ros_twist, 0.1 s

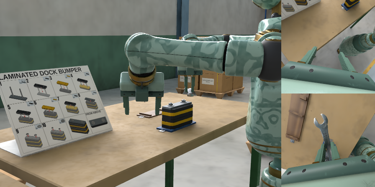R 438 -172 147, 3 -11 -99, -95 -33 1, 18. L 374 495 193, 24 -52 -82, -91 -41 -1, 72. Base. Camera -14 1343 403, 41 -89 -17, -91 -42 0

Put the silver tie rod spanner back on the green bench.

right_twist: {linear: {x: 0.073, y: -0.226, z: -0.049}, angular: {x: -0.01, y: -0.01, z: -0.64}}
right_gripper: {position: 0.000}
left_twist: {linear: {x: 0.000, y: 0.000, z: 0.000}, angular: {x: 0.00, y: 0.00, z: 0.00}}
left_gripper: {position: 0.072}
cmd_vel: {linear: {x: 0.000, y: 0.000}, angular: {z: 0.00}}
